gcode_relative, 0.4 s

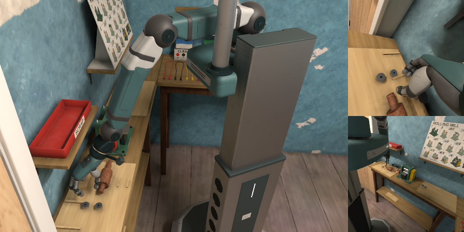R -27 631 64, 0 -1 -100, -11 99 -1, 38, tips 15 20 124, 23 73 125, 6 74 125. Base. Camera -790 652 890, 74 -33 -58, -39 -92 2

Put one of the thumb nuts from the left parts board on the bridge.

G91 G1 X-26.1 Y20.9 Z-16.4 A-0.2 B-0.1 C1.9 S38.4
